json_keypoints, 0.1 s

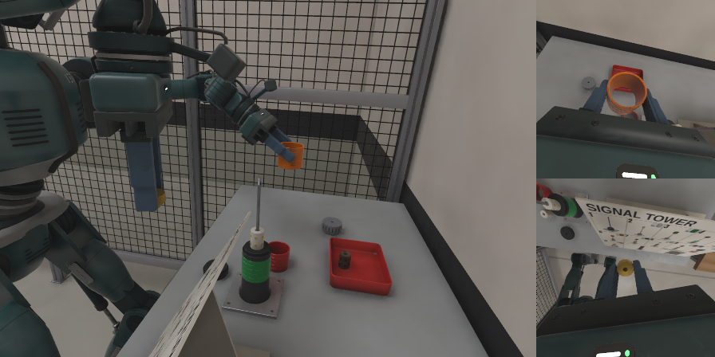R 484 -245 1084, 0 0 -100, 37 -93 -1, 27. L 594 151 1030, 81 -3 -58, -4 -100 -1, 56. Base. Camera 657 -506 1217, -16 92 -36, 98 19 5
{"right": {"points": [484.2, -245.6, 1204.0, 475.1, -223.3, 1084.1, 492.3, -266.8, 1083.9]}, "left": {"points": [496.3, 155.0, 1099.5, 592.3, 113.1, 1029.7, 595.5, 189.2, 1030.1]}, "base": [0.0, 0.0, 0.000]}

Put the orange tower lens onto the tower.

{"right": {"points": [484.1, -245.6, 1204.3, 480.0, -235.7, 1084.4, 487.3, -254.3, 1084.2]}, "left": {"points": [488.3, 115.7, 1126.6, 581.4, 71.9, 1056.7, 589.3, 136.6, 1057.1]}, "base": [-0.1, 0.1, 0.000]}
